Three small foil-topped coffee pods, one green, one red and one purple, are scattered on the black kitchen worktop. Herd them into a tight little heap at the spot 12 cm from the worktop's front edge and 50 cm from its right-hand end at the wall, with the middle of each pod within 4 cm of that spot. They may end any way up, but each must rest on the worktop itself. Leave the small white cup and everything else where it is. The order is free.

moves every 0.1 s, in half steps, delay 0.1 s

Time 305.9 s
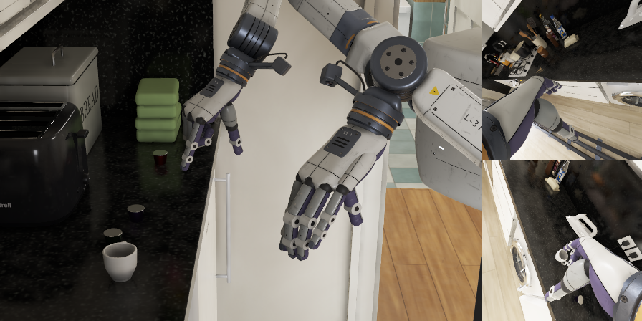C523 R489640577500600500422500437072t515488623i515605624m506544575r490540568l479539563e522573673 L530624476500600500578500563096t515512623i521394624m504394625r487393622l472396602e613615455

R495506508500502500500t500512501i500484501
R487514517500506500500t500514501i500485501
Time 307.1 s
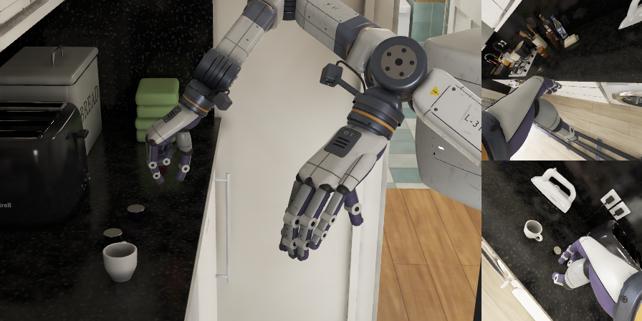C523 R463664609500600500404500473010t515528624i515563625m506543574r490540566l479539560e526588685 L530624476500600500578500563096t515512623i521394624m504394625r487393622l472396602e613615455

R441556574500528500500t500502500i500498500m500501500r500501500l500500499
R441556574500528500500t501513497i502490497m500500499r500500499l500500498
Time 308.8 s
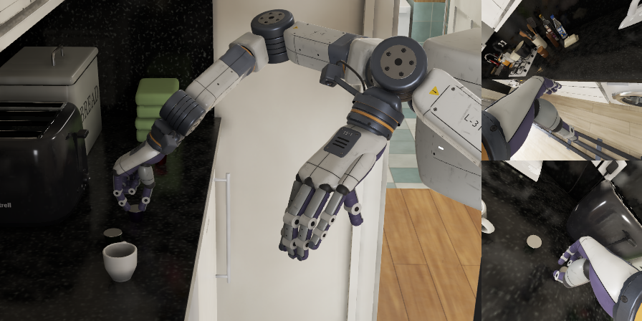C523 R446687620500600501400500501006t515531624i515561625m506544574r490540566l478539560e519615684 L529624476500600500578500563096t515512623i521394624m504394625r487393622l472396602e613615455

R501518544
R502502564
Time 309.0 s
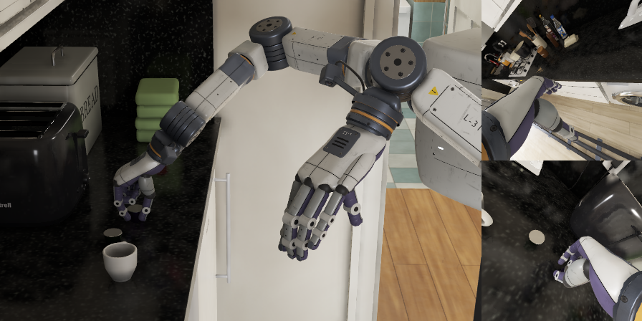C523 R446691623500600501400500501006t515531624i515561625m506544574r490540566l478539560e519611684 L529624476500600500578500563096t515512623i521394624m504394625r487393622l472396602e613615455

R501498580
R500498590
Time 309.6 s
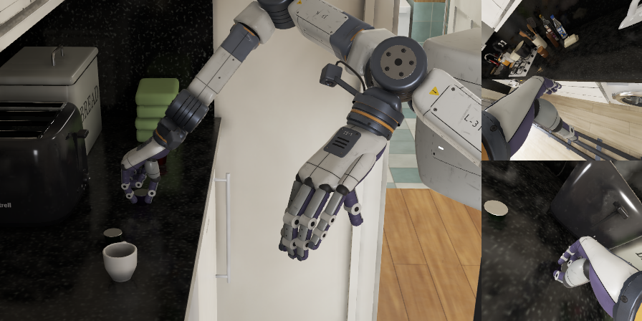C523 R446691649500600500400500501006t515531624i515561625m506544574r490540566l478539560e524588683 L530624476500600500578500563096t515512623i521394624m504394625r487393622l472396602e613615455

R501498570
R499500550
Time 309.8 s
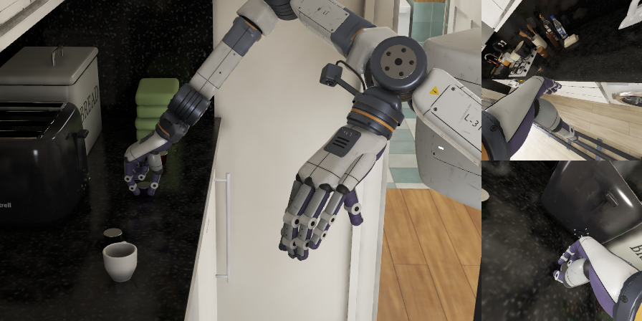C523 R446691657500600500400500501006t515531624i515561625m506544574r490540566l478539560e525585683 L530624476500600500578500563096t515512623i521394624m504394625r487393622l472396602e613615455

R500500532
R501500516
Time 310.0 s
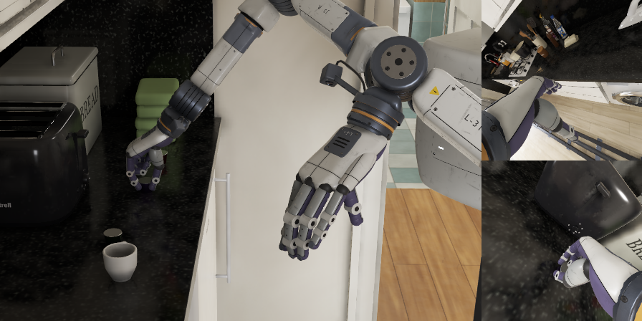C523 R446691662500600500400500501006t515531624i515561625m506544574r490540566l478539560e525584683 L530624476500600500578500563096t515512623i521394624m504394625r487393622l472396602e613615455

hold
hold
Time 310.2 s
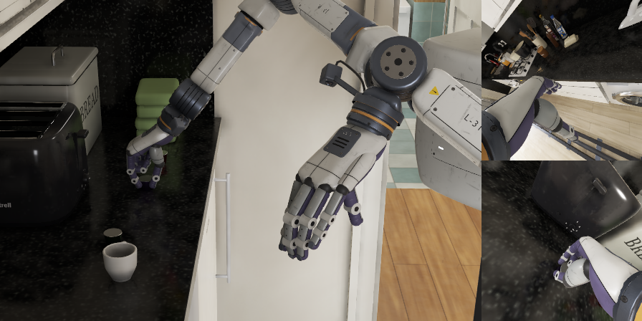C523 R446691664500600500400500501006t515531624i515561625m506544574r490540566l478539560e525584683 L530624476500600500578500563096t515512623i521394624m504394625r487393622l472396602e613615455

hold
R499490490
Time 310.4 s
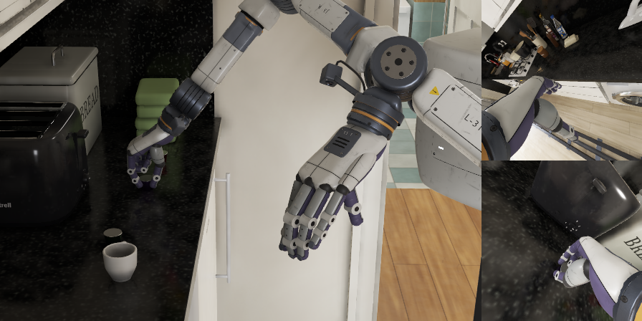C523 R446691664500600501400500501006t515531624i515561625m506544574r490540566l478539560e525584683 L530624476500600500578500563096t515512623i521394624m504394625r487393622l472396602e613615455

R499478484
R500456500
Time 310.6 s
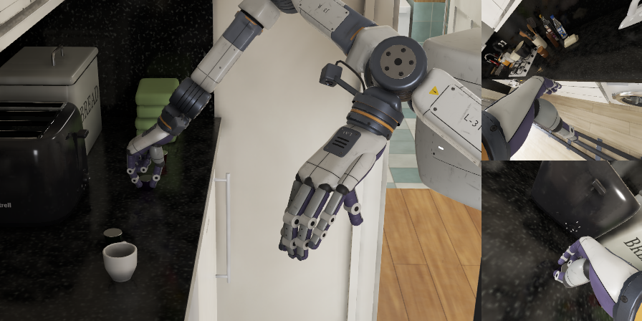C523 R446689662500600500400500501006t515531624i515561625m506544574r490540566l478539560e525582682 L529624476500600500578500563096t515512623i521394624m504394625r487393622l472396602e613615455

R502444526500498500500
R504456564498496500500
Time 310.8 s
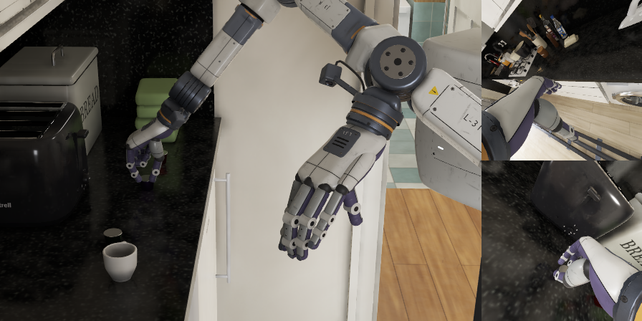C523 R446683664500600501400500500006t515531624i515561625m506544574r490540566l478539560e526576678 L529624476500600500578500563096t515512623i521394624m504394625r487393622l472396602e613615455

R506482596498492500500
R506496616500492500500
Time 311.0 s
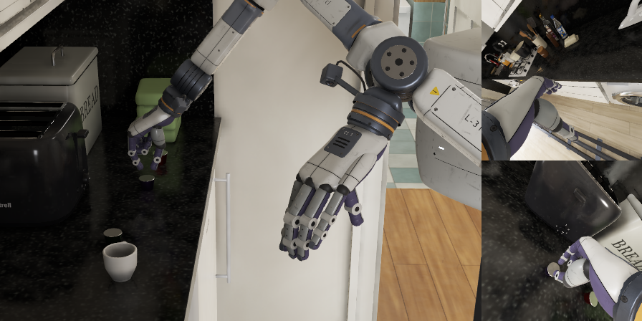C523 R447681673499600500400499498006t515531624i515561625m506544574r490540566l478539560e524571674 L530624476500600500578500563096t515512623i521394624m504394625r487393622l472396602e613615455

R506500624500492500500
R508500622500492500500
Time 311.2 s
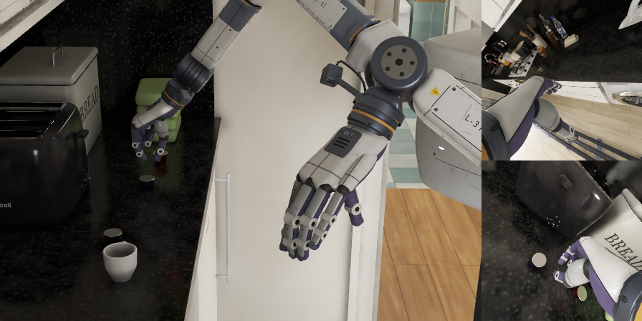C523 R447680685499600500400499495006t515531624i515561625m506544574r490540566l478539560e522571671 L529624476500600500578500563096t515512623i521394624m504394625r487393622l472396602e613615455

R510502618500490498500
R509500608500492500500
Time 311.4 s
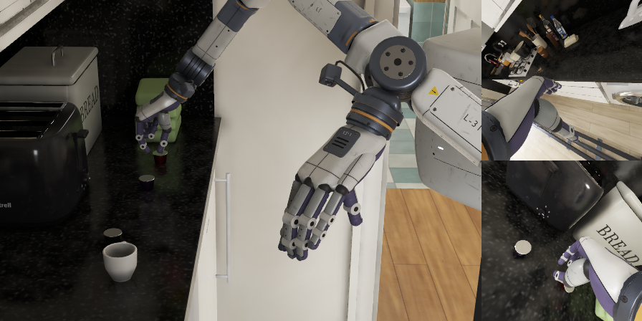C523 R448681697500600500400500492006t515531624i515561625m506544574r490540566l478539560e520574671 L530624476500600500578500563096t515512623i521394624m504394625r487393622l472396602e613615455

R506502594500494500500
R503502570500496500500
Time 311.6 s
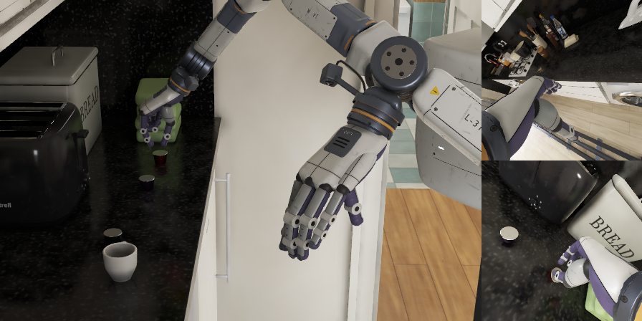C523 R449681707500600499401500489006t515531624i515561625m506544574r490540566l478539560e519579674 L530624476500600500578500563096t515512623i521394624m504394625r487393622l472396602e613615455

R501500548502496500500
R501500522
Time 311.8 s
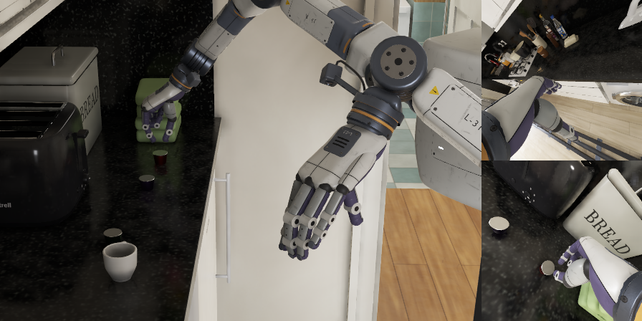C523 R449681713500600500401500488006t515531624i515561625m506544574r490540566l478539560e518582675 L530624476500600500578500563096t515512623i521394624m504394625r487393622l472396602e613615455

R502500506
hold
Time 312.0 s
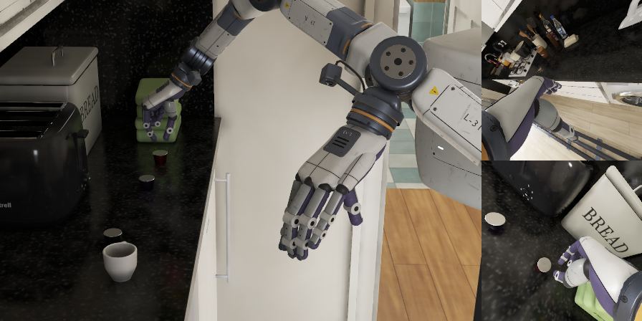C523 R449681713500600500401500488006t515531624i515561625m506544574r490540566l478539560e518582675 L530624476500600500578500563096t515512623i521394624m504394625r487393622l472396602e613615455

hold
hold
R498512502
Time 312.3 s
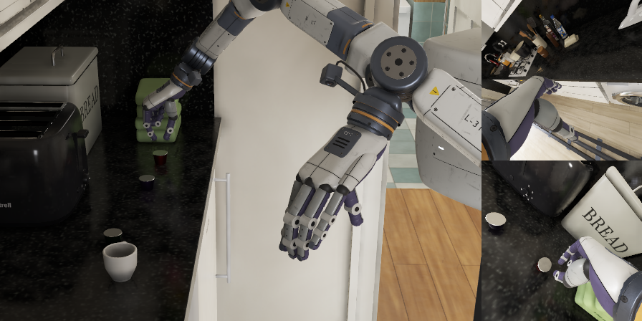C523 R449681713500600500401500488006t515531624i515561625m506544574r490540566l478539560e518582675 L530624476500600500578500563096t515512623i521394624m504394625r487393622l472396602e613615455

R498526502
R500546502500498500500
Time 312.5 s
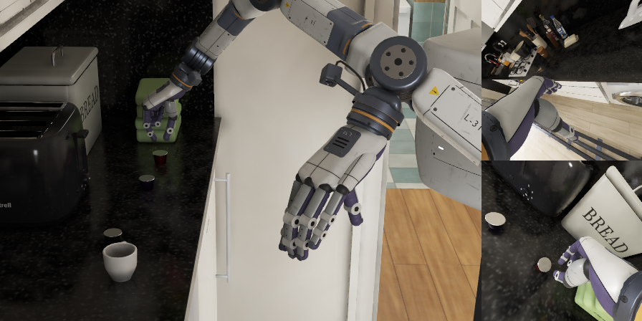C523 R449682714500600500401500488006t515531624i515561625m506544574r490540566l478539560e518584676 L530624476500600500578500563096t515512623i521394624m504394625r487393622l472396602e613615455

R500554496
R503542480498498500500
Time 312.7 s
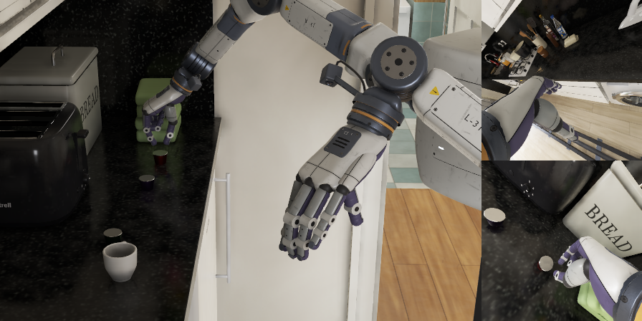C523 R449687714500600500401500487006t515531624i515561625m506544574r490540566l478539560e518588678 L530624476500600500578500563096t515512623i521394624m504394625r487393622l472396602e613615455

R506520462
R508502441
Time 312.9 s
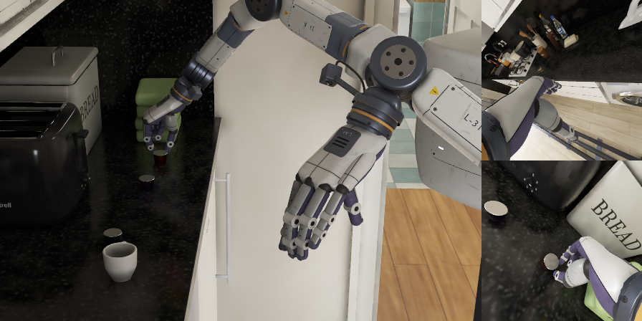C523 R449691711500600500401500487006t515531624i515561625m506544574r490540566l478539560e518587678 L529624476500600500578500563096t515512623i521394624m504394625r487393622l472396602e613615455

R509498427
R511498417
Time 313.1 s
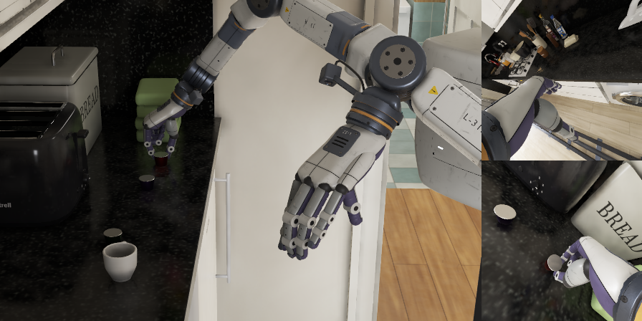C523 R450691705500600500401500486006t515531624i515561625m506544574r490540566l478539560e519584677 L530624476500600500578500563096t515512623i521394624m504394625r487393622l472396602e613615455

R512500413
R512500411
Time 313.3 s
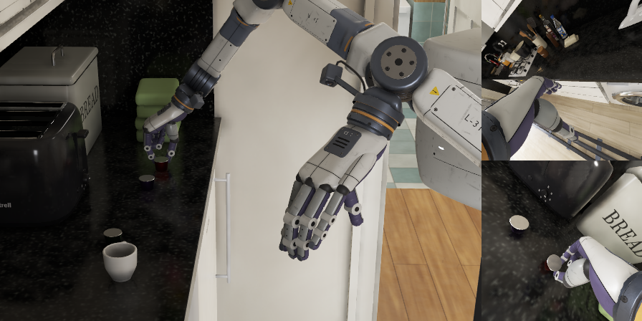C523 R452691696500600500401500487006t515531624i515561625m506544574r490540566l478539560e521580677 L530624476500600500578500563096t515512623i521394624m504394625r487393622l472396602e613615455

R510500413
R511500423
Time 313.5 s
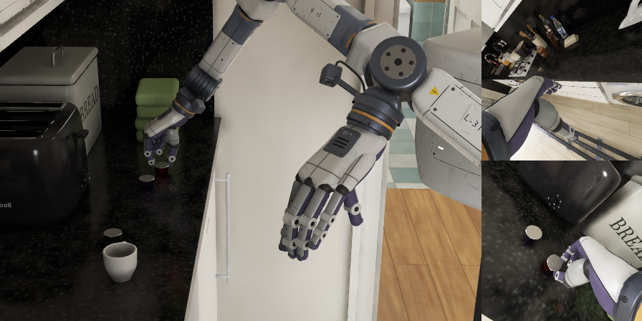C523 R453691688500600500401500487006t515531624i515561625m506544574r490540566l478539560e524578679 L530624476500600500578500563096t515512623i521394624m504394625r487393622l472396602e613615455

R508498439
R505500458
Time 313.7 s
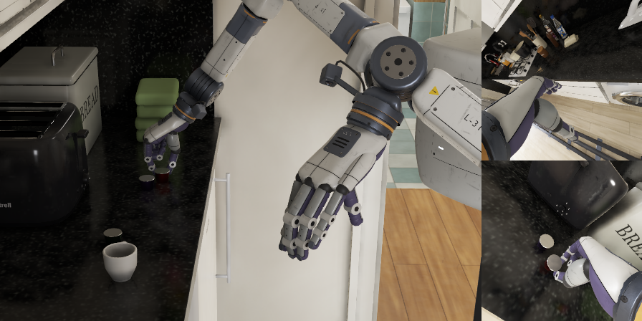C523 R454691679500600500401500486006t515531624i515561625m506544574r490540566l478539560e527578681 L530624476500600500578500563096t515512623i521394624m504394625r487393622l472396602e613615455

R504500472
R503502484
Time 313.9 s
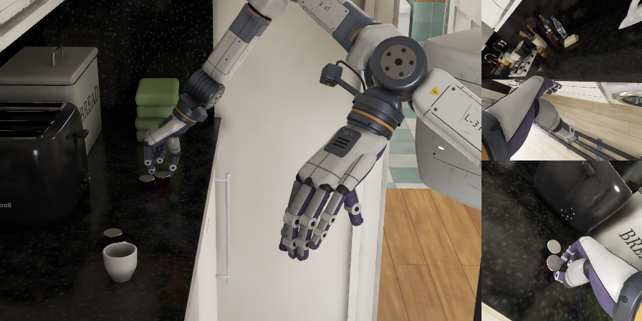C523 R454691676500600500401500487006t515531624i515561625m506544574r490540566l478539560e530579684 L530624476500600500578500563096t515512623i521394624m504394625r487393622l472396602e613615455

hold
hold
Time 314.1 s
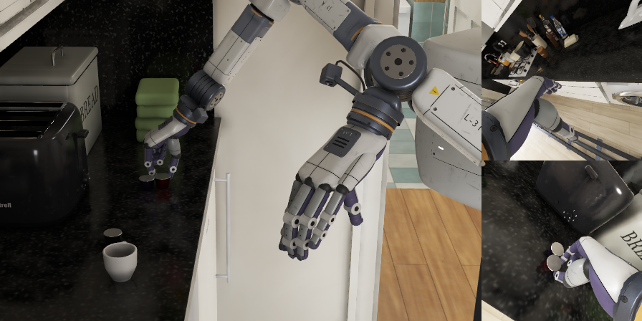C523 R455691675500600500401500486006t515531624i515561625m506544574r490540566l478539560e530580684 L530624476500600500578500563096t515512623i521394624m504394625r487393622l472396602e613615455

hold
hold
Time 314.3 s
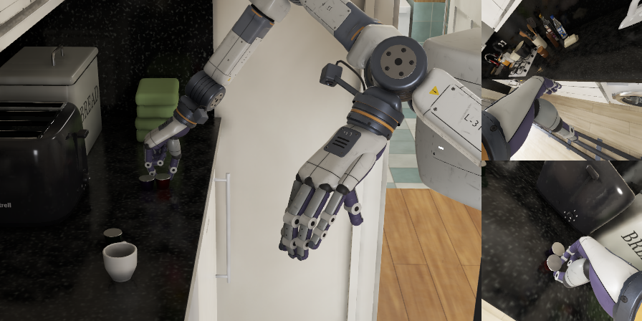C523 R455691675500600500401500486006t515531624i515561625m506544574r490540566l478539560e530580684 L530624476500600500578500563096t515512623i521394624m504394625r487393622l472396602e613615455

hold
R498500502
hold
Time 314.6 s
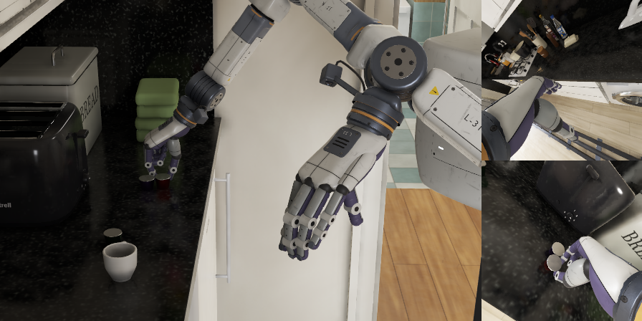C523 R454691675500600500401500486006t515531624i515561625m506544574r490540566l478539560e530580684 L530624476500600500578500563096t515512623i521394624m504394625r487393622l472396602e613615455

R500500502
hold
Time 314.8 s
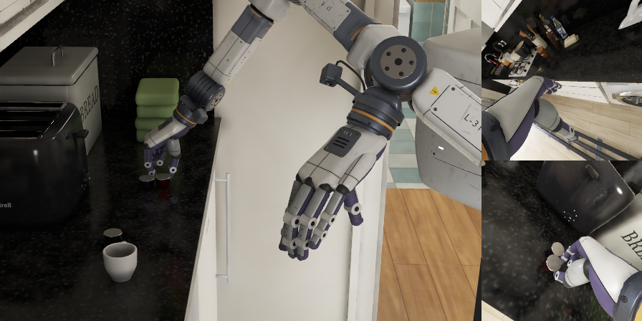C523 R454691675500600500401500486006t515531624i515561625m506544574r490540566l478539560e530580684 L530624476500600500578500563096t515512623i521394624m504394625r487393622l472396602e613615455

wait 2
R499488508
R499474512502500500500
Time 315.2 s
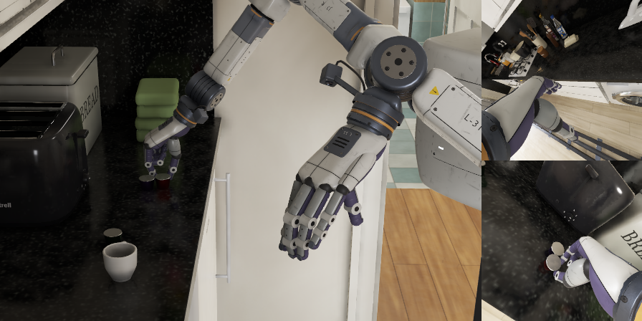C523 R455691675500600499401500486006t515531624i515561625m506544574r490540566l478539560e529579683 L530624476500600500578500563096t515512623i521394624m504394625r487393622l472396602e613615455

R496454498
R494442470500504498500
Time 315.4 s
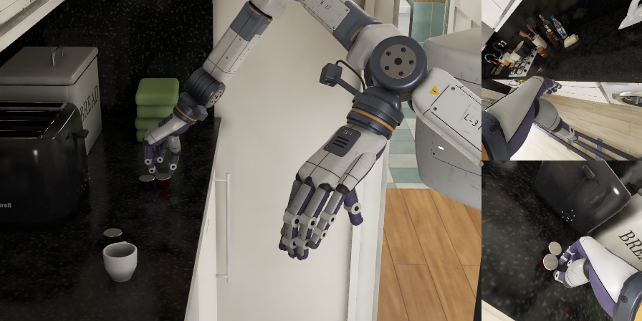C523 R454688677500600500401500487006t515531624i515561625m506544574r490540566l478539560e528574679 L529624476500600500578500563096t515512623i521394624m504394625r487393622l472396602e613615455

R486458435500510498500
R482484403500514498500e527530544
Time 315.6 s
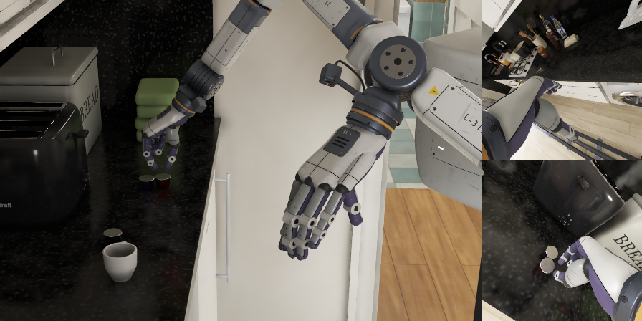C523 R453681673500600500401500488006t515531624i515561625m506544574r490540566l478539560e528569676 L530624476500600500578500563096t515512623i521394624m504394625r487393622l472396602e613615455

R479498385500516500500e522568563
R475500385500516502500e497574542
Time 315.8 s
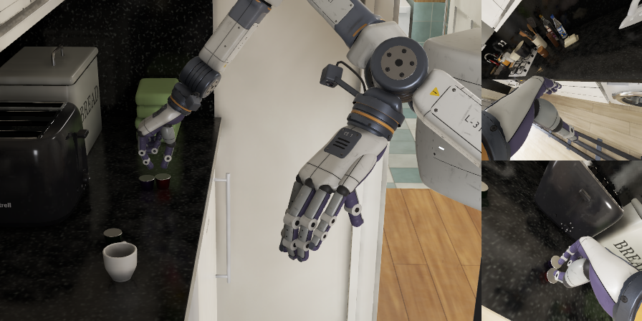C523 R452681662501600500400501494006t515531624i515561625m506544574r490540566l478539560e531576683 L530624475500600500578500563096t515512623i521394624m504394625r487393622l472396602e613615455

R472500384500516502500
R474500381500516500500
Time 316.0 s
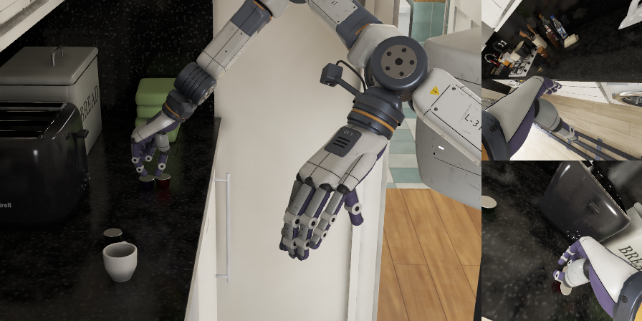C523 R449681651500600500400500499006t515531624i515561625m506544574r490540566l478539560e528583685 L530623476500600500578500563096t515512623i521394624m504394625r487393622l472396602e613614455

R476500381500516500500
R477502385500516500500
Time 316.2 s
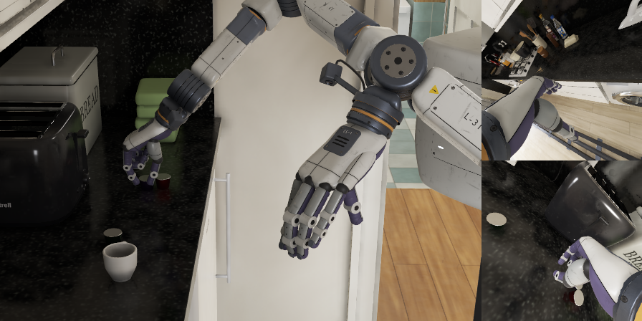C523 R446680639500600500400500505006t515531624i515561625m506544574r490540566l478539560e524593685 L530624476500600500578500563096t515512623i521394624m504394625r487393622l472396602e613614455

R477502393500518500500
R477502399500518500500e457706463
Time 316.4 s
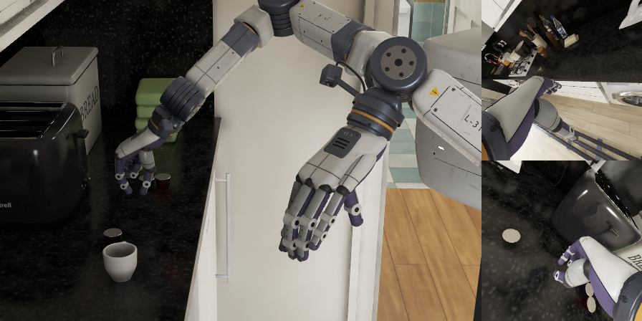C523 R444680627500600500401500510006t515531624i515561625m506544574r490540566l478539560e519611684 L530624476500600500578500563096t515512623i521394624m504394625r487393622l472396602e613615455

R480502403500516500500
R480498401502512500500
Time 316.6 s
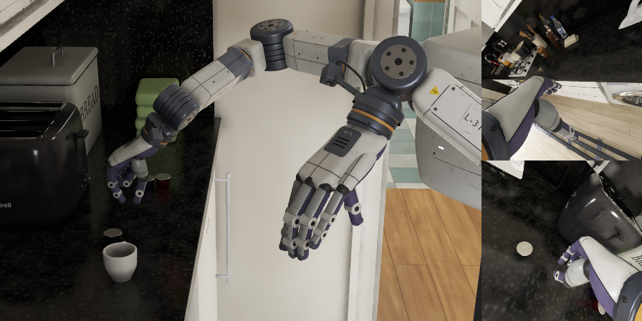C523 R442681618500600499401501517006t515531624i515561625m506544574r490540566l478539560e515630679 L529624476500600500578500563096t515512623i521394624m504394625r487393622l472396602e613615455

R485500421502510500500
R490500445
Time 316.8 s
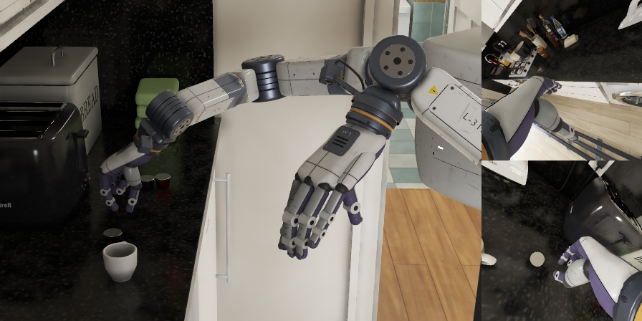C523 R440681608501600500402501521006t515531624i515561625m506544574r490540566l478539560e511640670 L529624476500600500578500563096t515512623i521394624m504394625r487393622l472396602e613615455

R496500472500504502500
hold
